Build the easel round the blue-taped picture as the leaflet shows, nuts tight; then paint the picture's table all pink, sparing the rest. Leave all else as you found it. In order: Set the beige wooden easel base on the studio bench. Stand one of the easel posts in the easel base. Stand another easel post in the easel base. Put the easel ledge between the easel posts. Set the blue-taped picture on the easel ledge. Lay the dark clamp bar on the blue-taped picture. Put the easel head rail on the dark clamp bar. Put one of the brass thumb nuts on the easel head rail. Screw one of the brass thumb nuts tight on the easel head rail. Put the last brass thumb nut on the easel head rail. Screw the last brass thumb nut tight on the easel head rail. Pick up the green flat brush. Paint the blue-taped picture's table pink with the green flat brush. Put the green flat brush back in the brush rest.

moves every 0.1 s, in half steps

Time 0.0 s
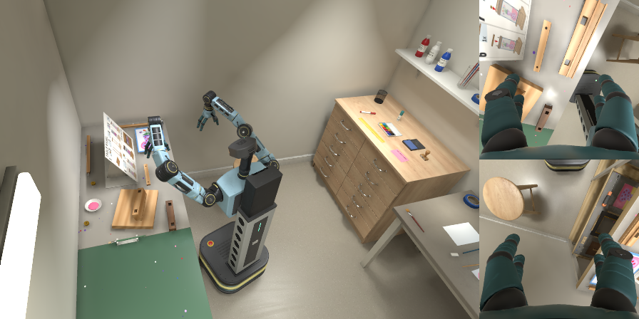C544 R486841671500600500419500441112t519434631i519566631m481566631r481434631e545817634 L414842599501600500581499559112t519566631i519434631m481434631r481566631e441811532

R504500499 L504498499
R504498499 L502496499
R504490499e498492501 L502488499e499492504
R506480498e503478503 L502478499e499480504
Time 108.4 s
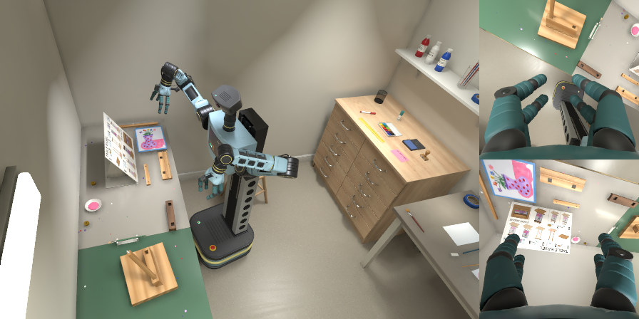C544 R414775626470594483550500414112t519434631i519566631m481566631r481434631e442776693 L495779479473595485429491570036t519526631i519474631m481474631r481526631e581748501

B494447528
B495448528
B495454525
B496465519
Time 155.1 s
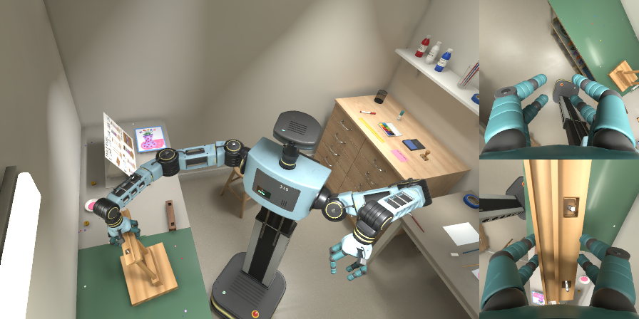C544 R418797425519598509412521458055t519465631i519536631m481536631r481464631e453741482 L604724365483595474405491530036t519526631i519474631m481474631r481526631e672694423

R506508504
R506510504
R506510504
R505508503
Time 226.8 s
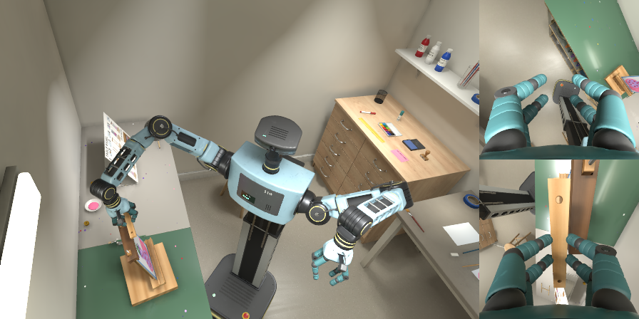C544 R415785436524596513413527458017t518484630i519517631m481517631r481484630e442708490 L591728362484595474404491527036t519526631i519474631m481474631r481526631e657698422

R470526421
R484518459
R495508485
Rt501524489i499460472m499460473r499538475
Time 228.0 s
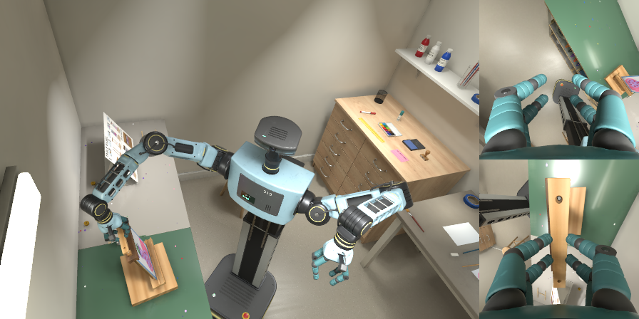C544 R412791425524596512413527458017t519484630i519517630m481517631r481484630e440715479 L591728362484595474404491527036t519526631i519474631m481474631r481526631e657699422

hold
hold
Rt499526486i500461475m500461474
R503502503
R503506503
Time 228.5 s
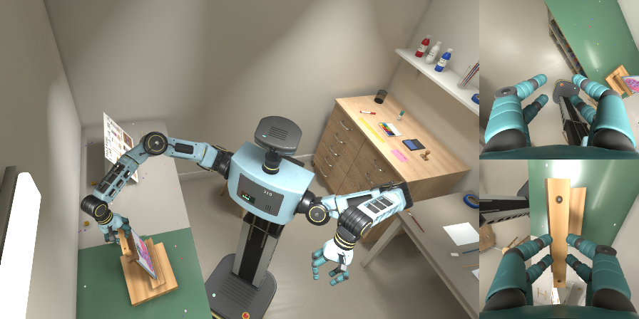C544 R412791425524596511413527458017t518484630i519517631m481517631r481484630e440715479 L591728362484595474404491527036t519526631i519474631m481474631r481526631e657699422

R503510503
R505510503
R505510503
R506510504
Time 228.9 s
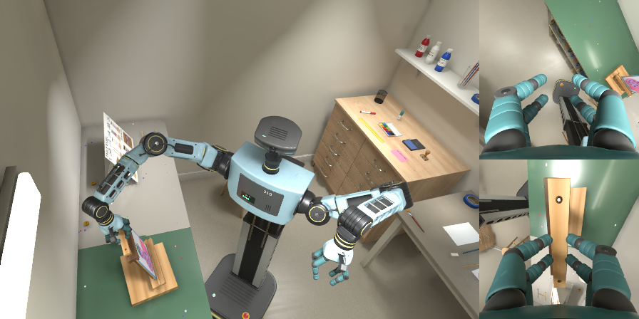C544 R413793425524596511413527458017t518484630i519517630m481517631r481484630e440715479 L591728362484595474404491527036t519526631i519474631m481474631r481526631e657699422

R506510504
R506510504
R505510503
R503510503
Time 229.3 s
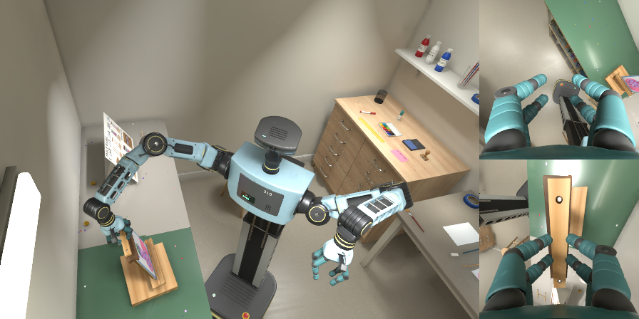C544 R413796425524596512413527458017t518484630i519517631m481517631r481484630e440716479 L591728362484595474404491527036t519526631i519474631m481474631r481526631e657699422

R503510503
R505510503
R506510504
R506510504501498502500
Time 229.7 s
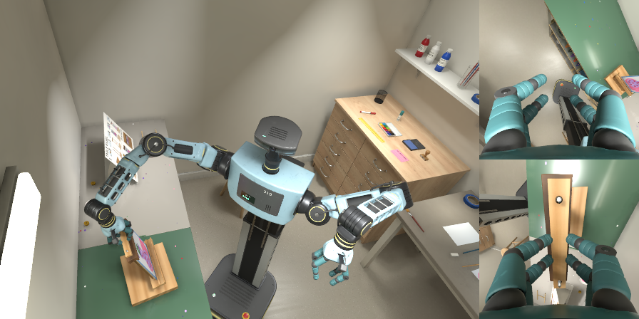C544 R414797425524596512413527458017t518484630i519517630m481517631r481484630e439716479 L591728362484595474404491527036t519526631i519474631m481474631r481526631e657699422

R503498501500500500500
hold
hold
hold
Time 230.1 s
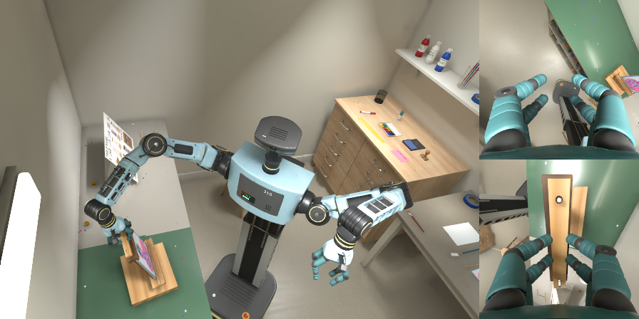C544 R414797425524596512413527458017t518484630i519517631m481517631r481484630e439716479 L591728362484595474404491527036t519526631i519474631m481474631r481526631e657699422

hold
Rt500522489i500466480m500465480r500534480
Rt500510497i500484494m500484494r500515494
Rt500499500i500501500m500501500r500499500
Rt500497500i500503500m500503500r500497500
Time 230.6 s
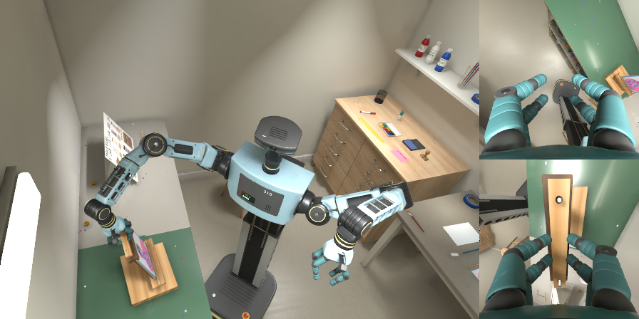C544 R414797425524596512413527458020t518482630i519519631m481519631r481482631e439716479 L591728362484595474404491527036t519526631i519474631m481474631r481526631e657699422

Rt500496500i500504500m500504500r500496500
R501500504t500493500i500507500m500507500r500493500
Rt500493501r500493500
Rt500495501i500504500
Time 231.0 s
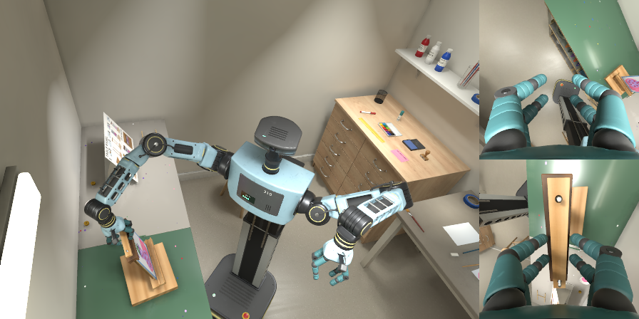C544 R414797425524596512413527458034t518475631i519525631m481525631r481475631e439716479 L591728362484595474404491527036t519526631i519474631m481474631r481526631e657699422

hold
hold
R501496502
R497478499
R490454495
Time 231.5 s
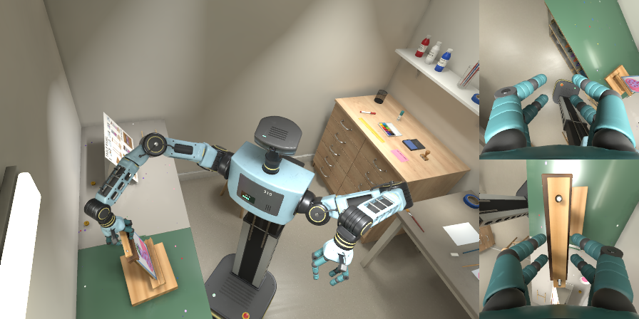C544 R413796425524596512413527458036t518474631i519526631m481526631r481474631e439716479 L591728362484595474404491527036t519526631i519474631m481474631r481526631e657699422

R485434494
R485428494e503494497
R491446497e499500498
R496470499
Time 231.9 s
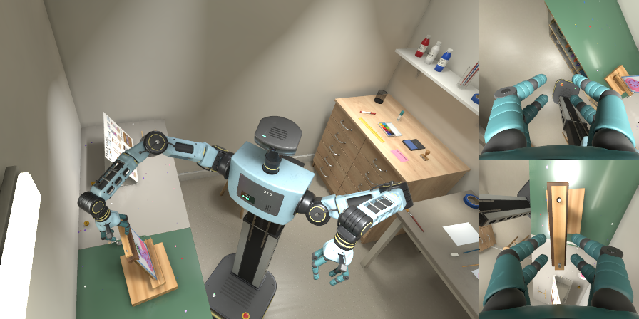C544 R411785424524596511413527458036t518474631i519526631m481526631r481474631e440714479 L591728362484595474404491527036t519526631i519474631m481474631r481526631e657699422

hold
R501498502
hold
hold
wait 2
